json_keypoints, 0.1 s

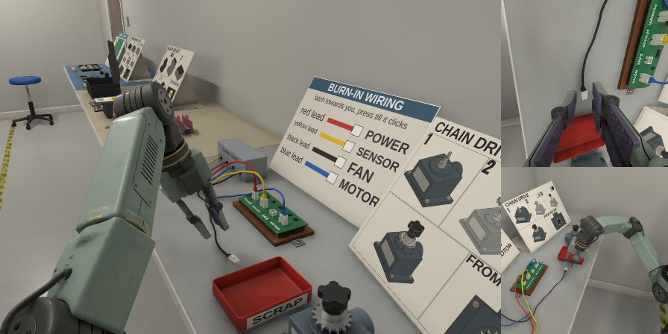R 687 145 929, 39 3 -92, 89 26 38, 23. Camera 578 -444 1296, 28 88 -39, 95 -30 0
{"arm": {"points": [640.5, 141.3, 1039.8, 667.9, 139.4, 921.1, 705.8, 150.5, 937.4]}}

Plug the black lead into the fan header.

{"arm": {"points": [648.9, 141.3, 1038.2, 672.8, 138.6, 918.7, 711.1, 150.2, 933.7]}}
